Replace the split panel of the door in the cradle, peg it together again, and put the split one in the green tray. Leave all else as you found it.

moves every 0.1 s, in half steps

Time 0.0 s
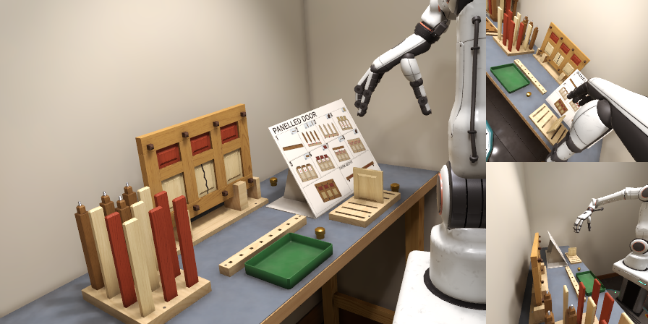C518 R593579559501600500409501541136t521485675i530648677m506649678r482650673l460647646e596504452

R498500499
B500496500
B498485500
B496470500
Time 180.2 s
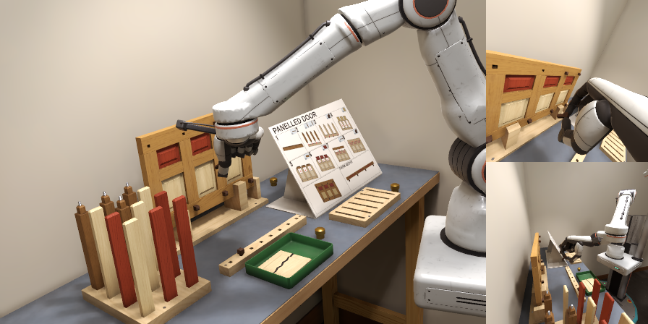C518 R479601539478589540518463591000t525552654i526581656m509564589r485560580l469560573e584511483

R457448545498546564500
R456454544498544562500
R456458544499540557500
R458466541498534549500
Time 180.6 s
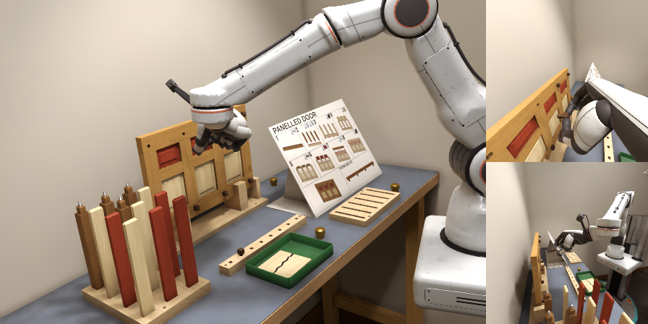C518 R466588550453572551564488576000t525552654i526581656m509564589r485560580l469560573e576514485

R461478538499522534500
R467488533501510516500
R477494523
R485496513
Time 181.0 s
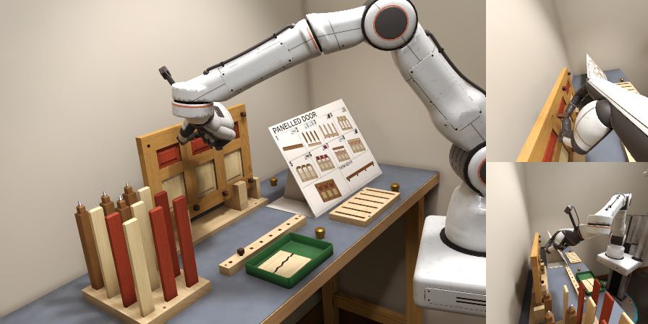C518 R458585558448564556573500568000t525552654i526581656m509564589r485560580l469560573e569519488

R495498506
hold
hold
hold
hold
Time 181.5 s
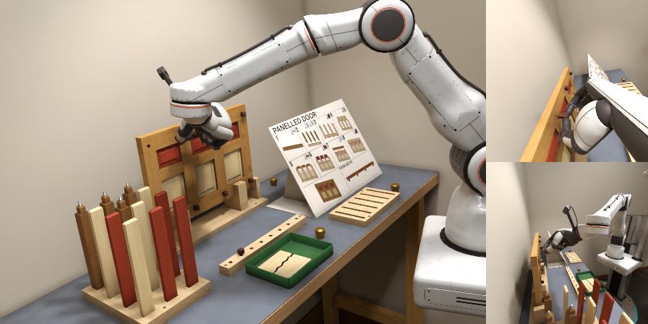C518 R457585559448564556573499568000t525552654i526581656m509564589r485560580l469560573e568519488

R502498501498500499500
R499500504
R498502506497502498500
R495502506
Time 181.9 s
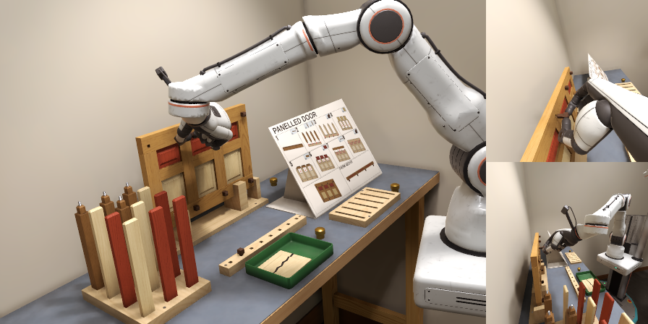C518 R457585559448565556573499568000t525552654i526581656m509564589r485560580l469560573e567520488

R494498508
R494498508
R494498508
R495498506
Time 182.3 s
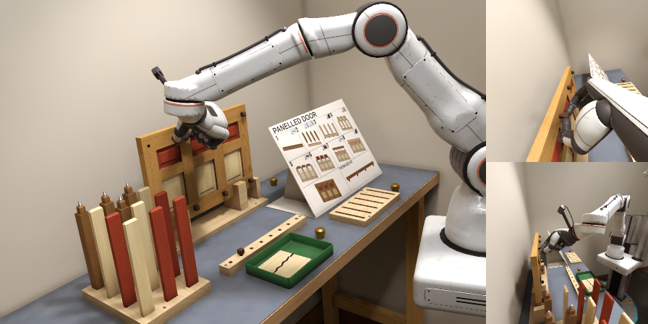C518 R455586561449566556574499568000t525552654i526581656m509564589r485560580l469560573e565522489

R495498506
R494496508
R494498508
R494498508
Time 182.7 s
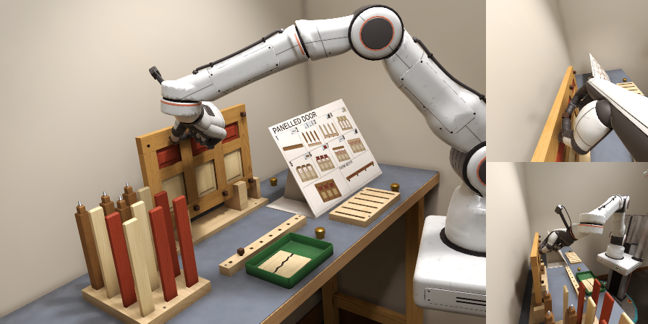C518 R453586562449566556574499568000t525552654i526581656m509564589r485560580l469560573e563523490

R494498508
R494498508
R498498506
R503498500
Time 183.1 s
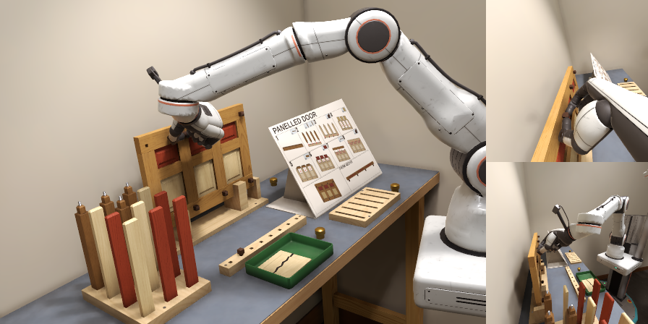C518 R451585563449566556574500568000t524552654i526581656m509564589r485560580l469560573e562524490

hold
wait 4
R504498501t501505498
Rt500502499i500497499
R506498499t500499500i500501500
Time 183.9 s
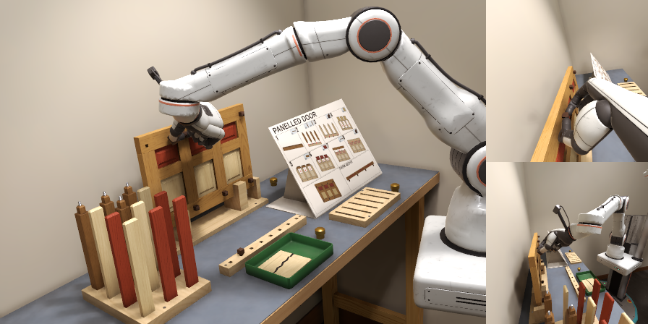C518 R452585563449566556574500568000t524551654i526581656m509564589r485560580l469560573e562524490

R507498498t500499500
R508498496t500498500i500502500
R509498495t500498500i500502500
R516498489t500495500i499505499m500500501r500500501l500500501
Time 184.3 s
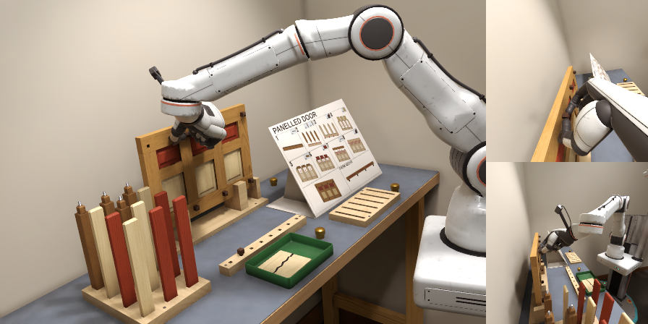C518 R453585562449566556573500568004t524549654i526584656m509564589r485560580l469560573e564523490

R525500487t500495500i499505500m500499507r501497504l500500504
R533498487m500497510r500498509l501497507
R537498491m500498511r500499506l502495506
R532498505m500500508r500499504l501497505
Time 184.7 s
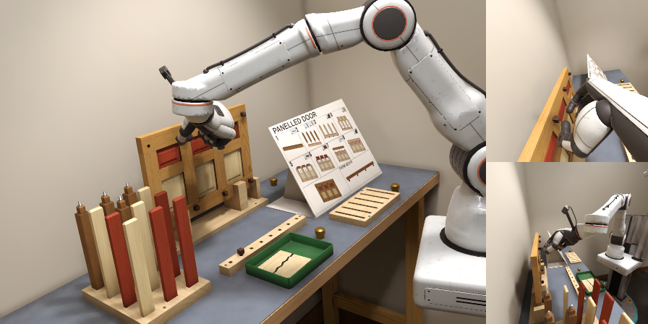C518 R459585560449565556573500568009t524545654i525588656m509561599r486558587l469557579e569519488

R524498518t500500501m500501506r500500503l501498504
R508498522r500500503l501500503
R496500518r500500503l501500503
R493498512m499500501r500500503
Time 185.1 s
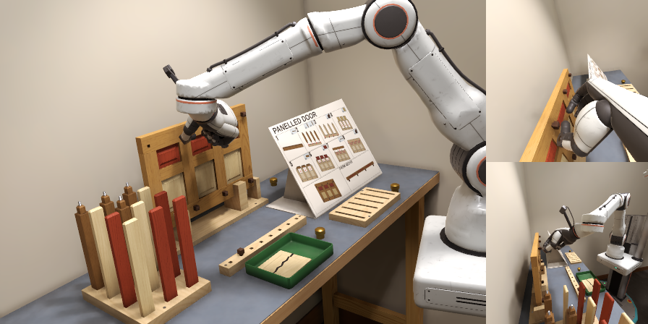C518 R460586564449566556574500568010t524545655i525589656m509562604r486557591l470555584e570518489

R497498508r500500503
R500496503
Rm500500501
hold
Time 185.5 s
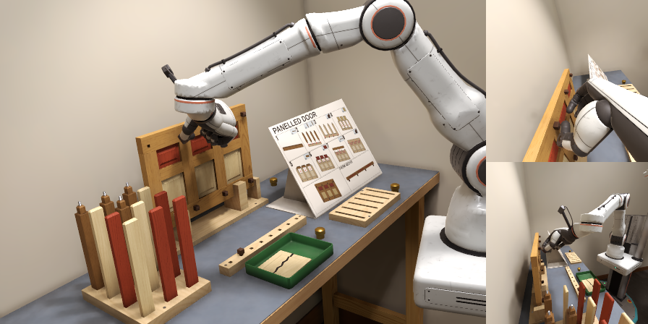C518 R460585564449566556574499568009t524545655i525589656m509562605r486557594l470555584e569519490

hold
R504498498
R506498495
R519498485
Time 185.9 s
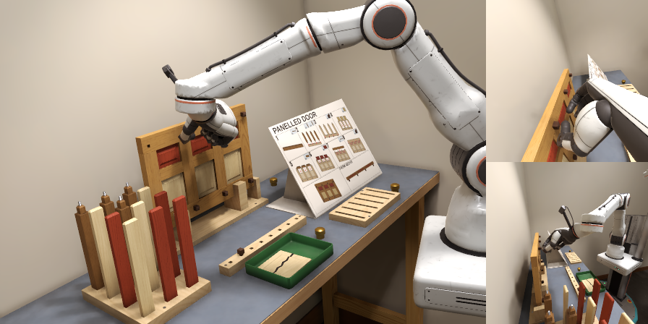C518 R461585563449566556574500568009t524545655i525589656m509562605r486557594l470555584e570518490

R534502473500498497500
R543512458500486480500
R545522446502472461500
R544532438503462447500
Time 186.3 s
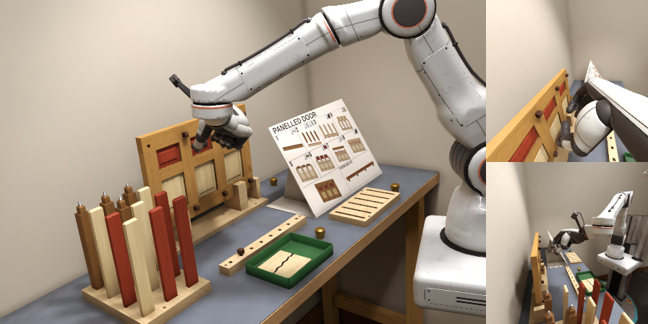C518 R470590553455574550561485578009t524545655i525589656m509562605r486557594l470555584e577514487

R541538438505456438500
R535544439505454435500
R532548439503454434500
R527554442503454434500
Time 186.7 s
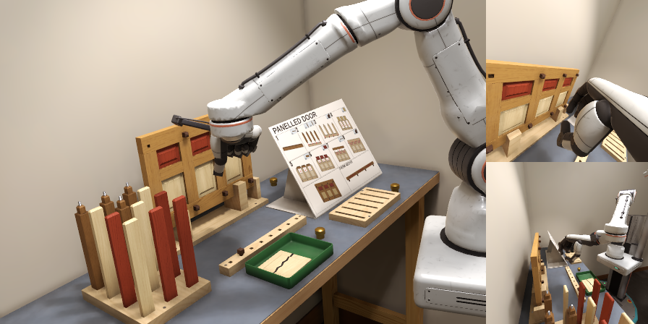C518 R478600539481589541517462591009t524545655i525589656m509562605r486557594l470555584e583511483

R525560446503454434500
R519568449504454437500
R514574453504454437500
R510580455502452436500
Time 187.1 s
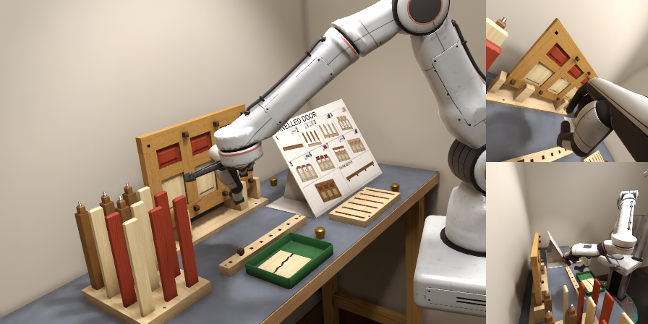C518 R483616528511590543466463586009t524545655i525589656m509562605r486557594l470555584e580513480

R509586456502454436500
R508586458502454438500
R505584461502458446500
R505574474501472463500
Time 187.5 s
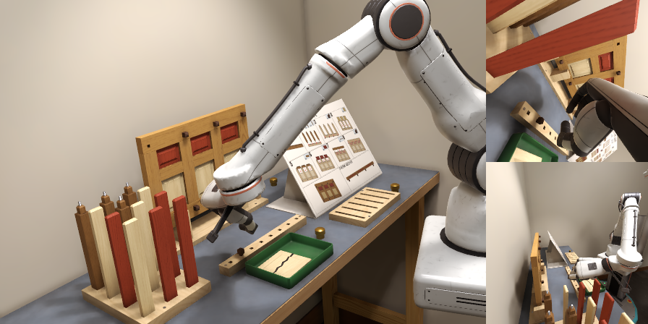C518 R485635519534578553429485568009t524545655i525589656m509562605r486557594l470555584e570518477

R504560488499486482500
R504542495498494493500
R503524500
R502508501
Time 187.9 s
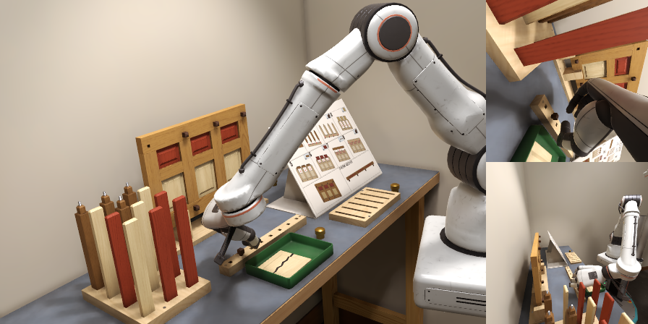C518 R486643518537576554425489565009t524545655i525589656m509562605r486557594l470555584e564522475

hold
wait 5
R503498502
hold
hold
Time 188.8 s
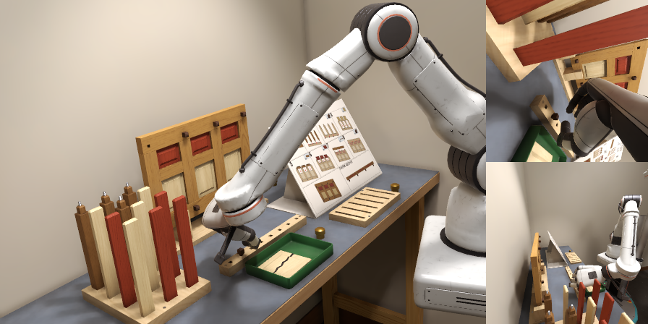C518 R486643518536576554425489565009t524545655i525589656m509562605r486557594l470555584e564522476

hold
R502510501t500501500i500499500
R502522501501500498500t501504499i501497499m500500498r500500498l500500499
R502526501t500501499i500499499m500501500r500499500l500501500
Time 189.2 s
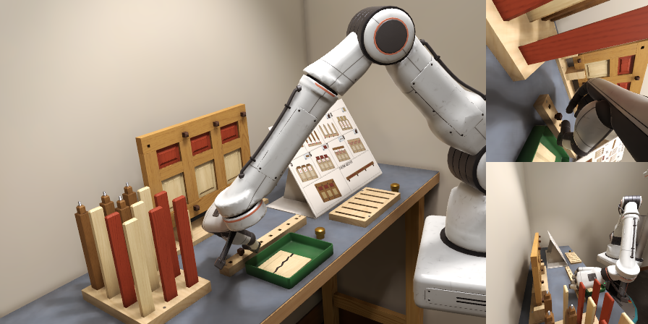C518 R486645518537576554425490565008t524546655i525588656m509562605r486557593l470555584e563523475

R503524500t500503499i500497499m500500498r500500499l500500499
R503518500t500499500i500499500m500500501r500500501l500500501
R502512501t500502499i500497499m500500498r500501498l500500498
Rt500503501i500497501m500500502r500500501l501500501
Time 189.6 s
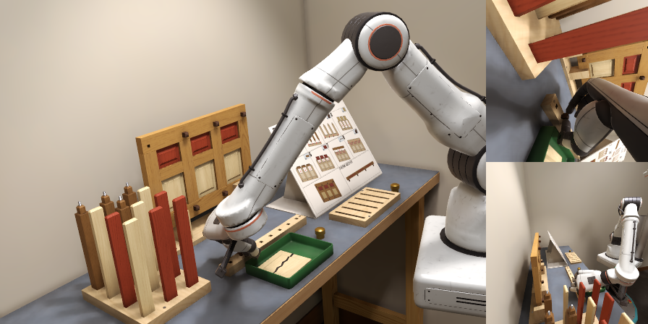C518 R486650518537575554425490565005t524548654i525586656m509562603r486557592l469556583e560526475

Ri500496501
Rt500503501i500496501
Rt500503500i501495500
Rt500499500i500499500
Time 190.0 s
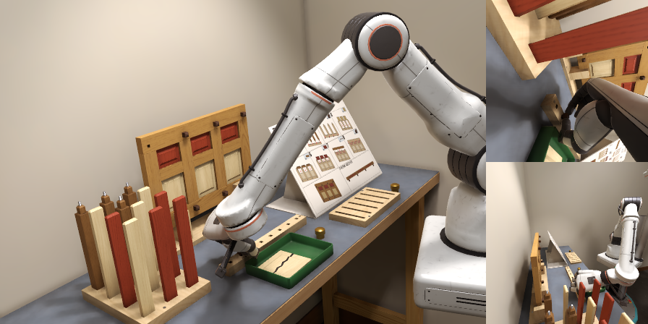C518 R486650518537575554425490565000t524551655i526582657m509561605r486557594l470555585e560526475

Rt500501498i500497498m500501499r500500499l500500499
Rt501504497i501495497m500500496r500500496l500500497
Rt501507496i501493496m500499495l501500496
R503492500t501506498i501494497m500500495r500500496l501501496
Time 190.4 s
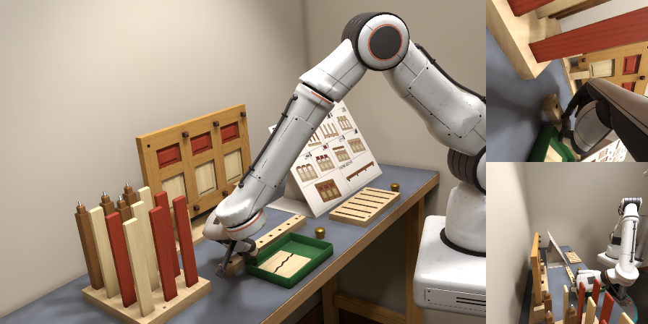C518 R486650518537575554425490565000t525551654i526581656m509561602r486557591l470556582e560526475

R503482500t501507498m500500495r500500496l501501496
R502470501m500500496r500500496l501501496
R502458501499500502500i501494498m500500496r500501496l500501497
R499446502498506509500m500500496r500501496l500501497
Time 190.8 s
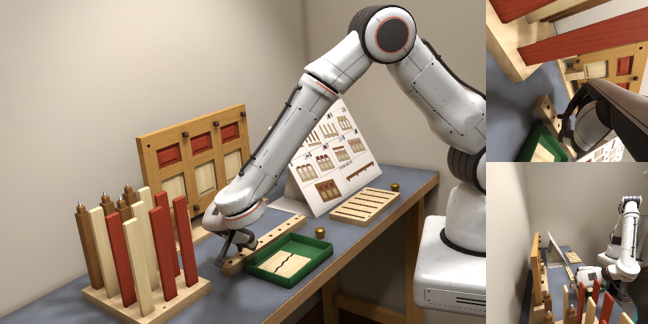C518 R485643518536576554425489566000t525552654i526581656m509561595r486557585l470557577e563523475

R492436504498514519500m500500496r500501496l500501497
R484424505497524533500m500500496r499501496l500501497
R477414507496534548500
R471410508497542556500m500502498r499502498l500501498
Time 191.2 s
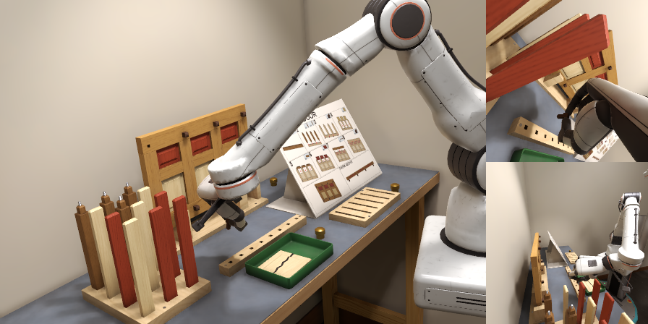C518 R481629519525585547441475577000t525552654i526581656m509562591r486558581l469558574e570518477

R468408508498546562500
R467414510498544562500m500502498r500502499l500501499
R463416512496546563500
R458424515495546565500
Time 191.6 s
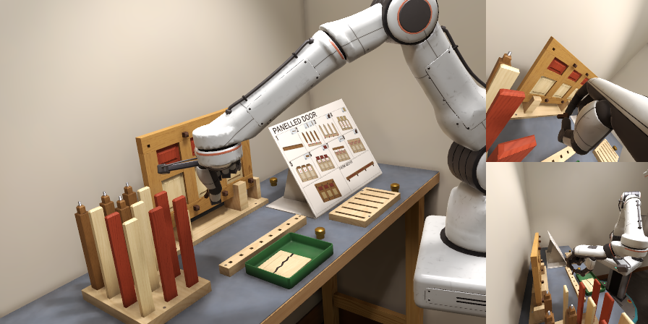C518 R470608520494592539494460591000t525552654i526581656m509564589r486560580l469560572e574516477

R456432517496546563500
R451438520498546562500
R444444523498546564500
R442452526496546563500
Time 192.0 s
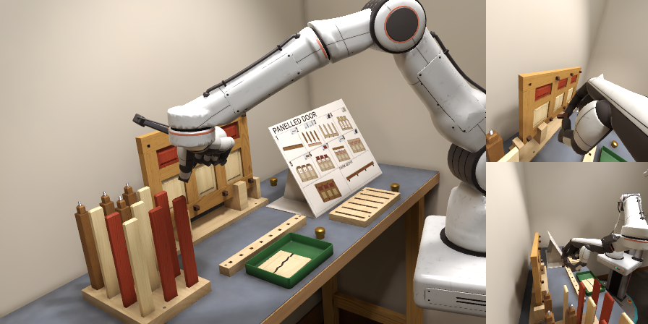C518 R459596524469585543537469588000t525552654i526581656m509564589r486560580l469560572e568519478

R438454528496544563500
R438458528497540559500
R445464528498534549500
R454476530498522532500
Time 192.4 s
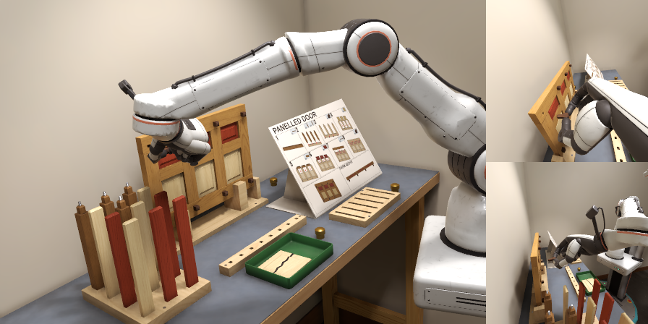C518 R443586532450567555572497569000t525552654i526581656m509564589r486560580l469560572e557528478

R463488527501510516500
R476494522
R486496515500498503500
R494496508
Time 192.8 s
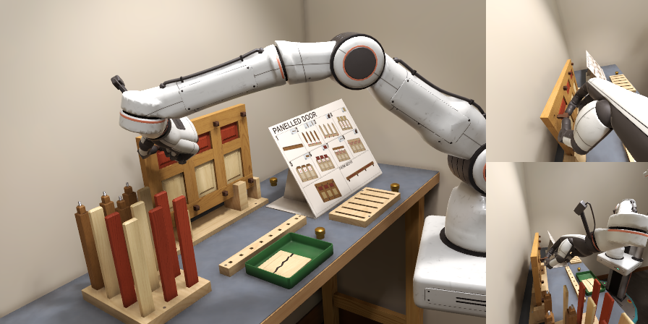C518 R438585536449564556574500567000t525552654i526581656m509564589r486560580l469560572e551534480

hold
hold
hold
R503500502
R502500504503500500500
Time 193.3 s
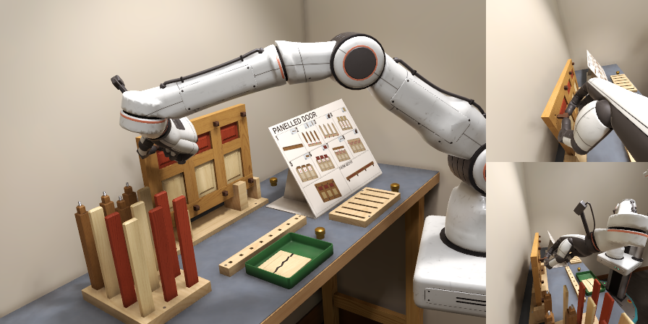C518 R437585536448564556574500568000t525552654i526581656m509564589r486560580l469560572e551534480

R501500506504502498500
R498502506
R495502509501500498500
R497498510
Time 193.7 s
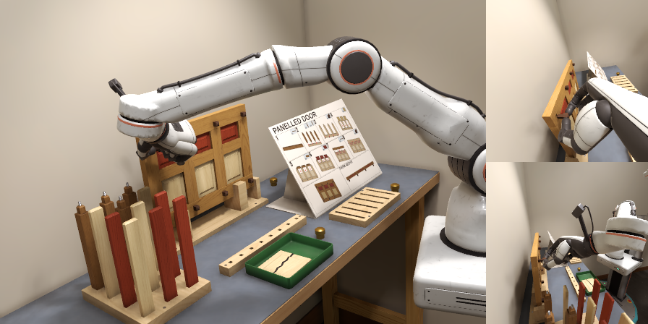C518 R436586537449564558574498567000t525552654i526581656m509564589r486560580l469560572e549536480

R495498509
R494498508
R493498509
R494498511
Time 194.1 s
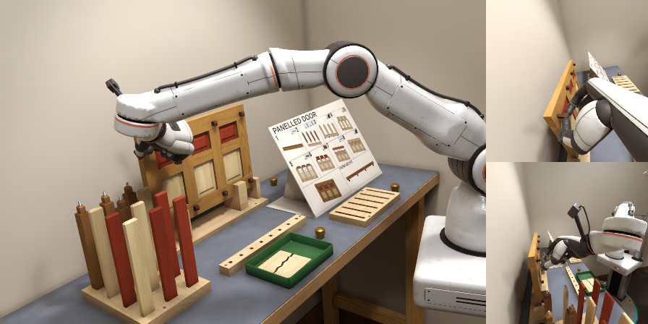C518 R434586539450564558574497567000t525552654i526581656m509564589r486560580l469560572e548538481

R495500509
R493498509
R493498509
R504498501
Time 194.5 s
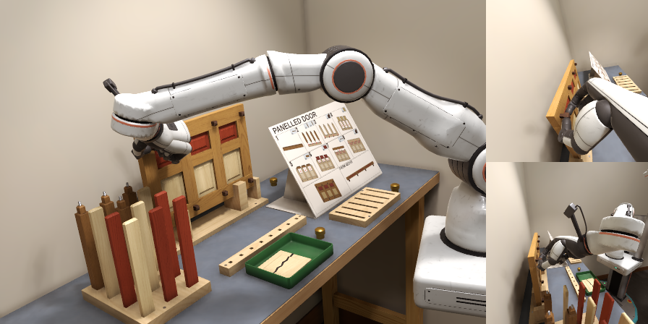C518 R433586540449564558574497567000t524552654i526581656m509564589r486560580l469560572e546540481

hold
hold
hold
hold
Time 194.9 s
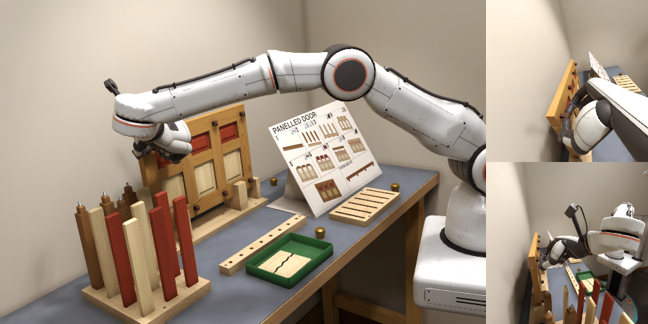C518 R433586540449564558574497567000t525552654i526581656m509564589r486560580l469560572e547539481

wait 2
R503498502
R501498506
R497498508
R495498509500502500500
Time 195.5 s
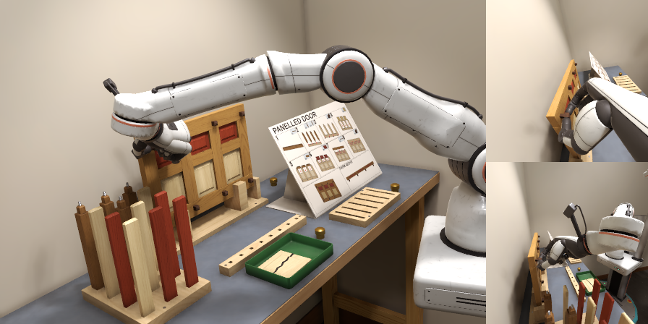C518 R433586540450564558574497567000t524552653i526581656m509564589r486560580l469560572e546540481

R503498502500500500500
hold
hold
hold
hold
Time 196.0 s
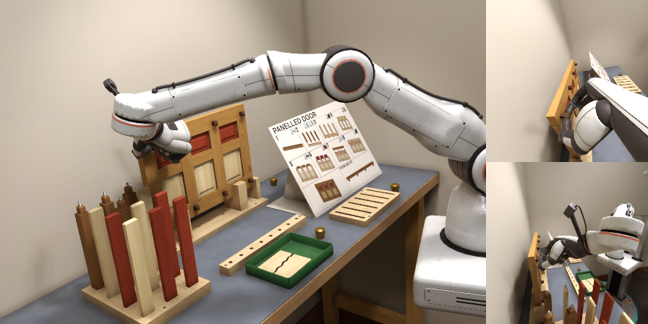C518 R433586540450564558574497567000t524552653i526581656m509564589r486560580l469560572e546540481

hold
R506498499
R507498498
R511498496
R513498493500502500500
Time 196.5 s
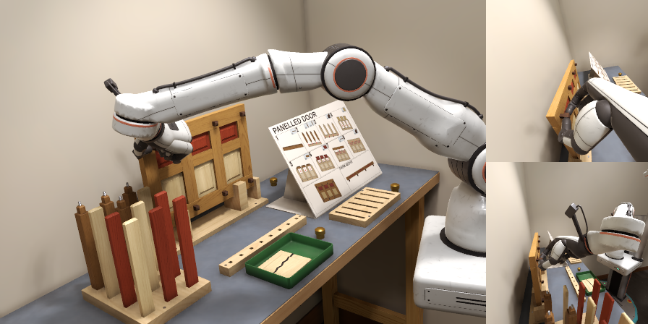C518 R434586539450564558574497567000t524552654i526581657m509564589r486560580l469560572e547539481

R513498493
R512498494
R512498494i501493496r499501499
R511498493
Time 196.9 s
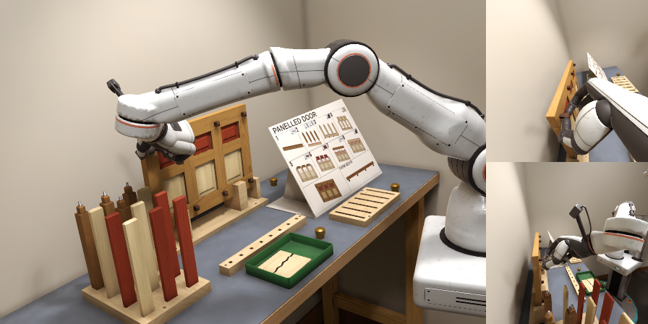C518 R436586538450564558574497567000t524552654i526581657m509564589r486560580l469560572e549537480

R508496496
R506498499
hold
hold
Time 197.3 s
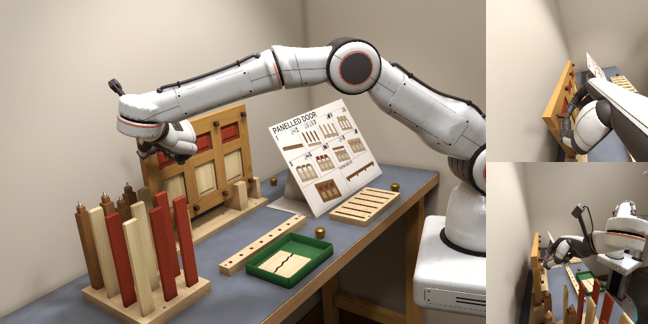C518 R437586537450564558575497567000t525552654i526581656m509564589r485561579l469560572e549536480

hold
R503498500498500499500
R503496500497498498500
R502496501494496495500
R502494501492494491500
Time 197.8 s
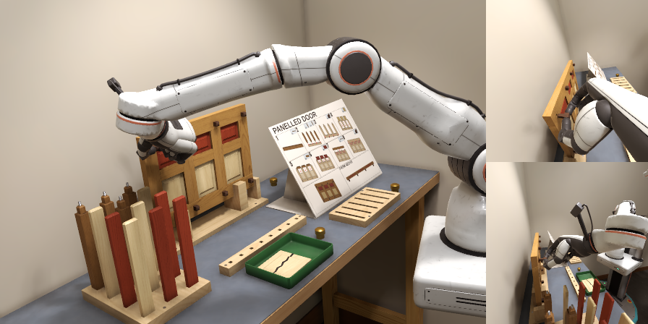C518 R437586537451567556573497568000t525552654i526581656m509564589r485561579l469560572e549536480

R500494503492496491500
R499496504492498494500
R497498508
R495496509
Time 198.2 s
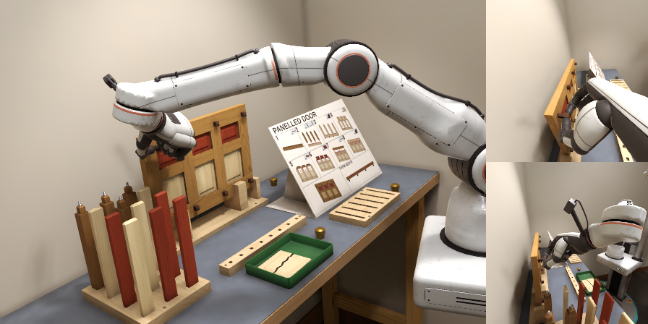C518 R436586537453572552572497569000t525552654i526581656m509564589r485561579l469560572e548537481

R495496509
R494498508
R494500508
R494498508
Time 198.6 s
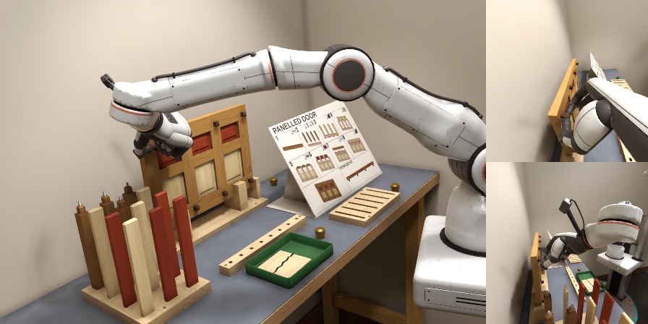C518 R434586539453572552572497569000t525552654i526581656m509564589r485561579l469560572e546540482

R495496506
R494498508
R494498508
R494498508
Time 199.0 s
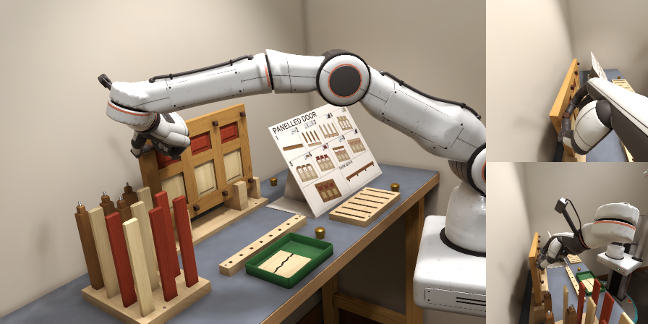C518 R432585540453572552572497569000t525552654i526581656m509564589r485561579l469560572e545542483

R497498508
R498498506
R504498501
R504498501
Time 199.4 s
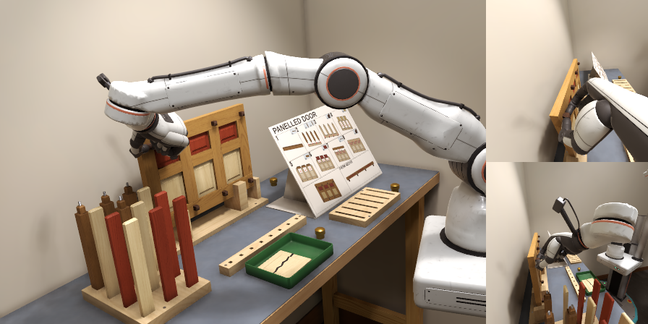C518 R432585541453572552572497569000t524552654i526581656m509564589r485561579l469560572e544543483

hold
hold
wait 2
R504498501t501504499i501494497
Rt500502500i500498499
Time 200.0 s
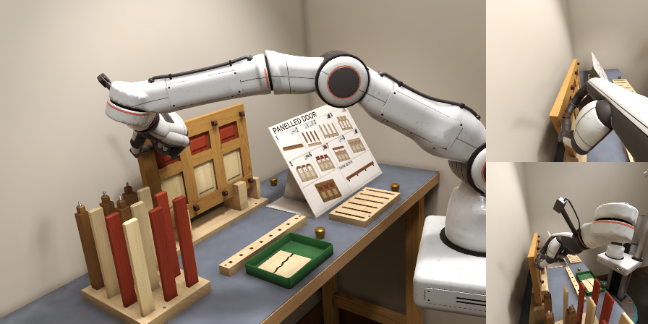C518 R432585541453572552572497569000t524552654i526581656m509564589r485561579l469560572e544542483

R506498499t500499500i500501500
R507500498i500501500
R509500495t500498500i500502500
R512498494t500497500i500502500
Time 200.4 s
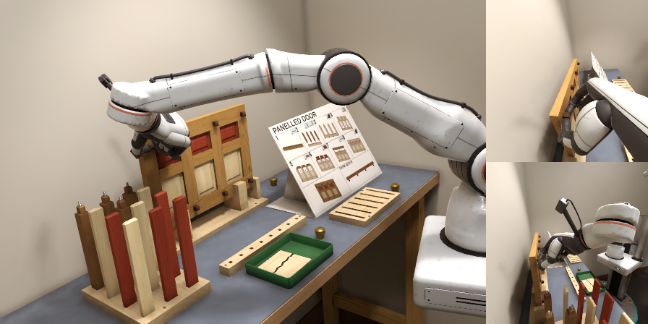C518 R433586540453572552572497569002t524550654i526583657m509564589r485561579l469560572e545541483

R516498492t500494501i499505500m500499502r500499501l500499501
R521498489i499505500m500499508r500498506l501497504
R531496486t500497500m500497510r500498505l502496506
R538496487m500498510r500498509l501499506
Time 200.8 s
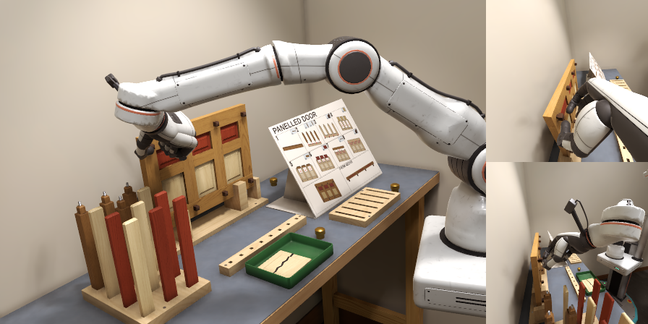C518 R438585537453571552572497570009t524545654i525589657m509561598r486558585l469556577e549536481

R536498503m500500508l501499504
R529500518m500500503r500501505
R512498524m500500503r500500503l500500502
R498496519t500500501m499500503r500500503l500500502
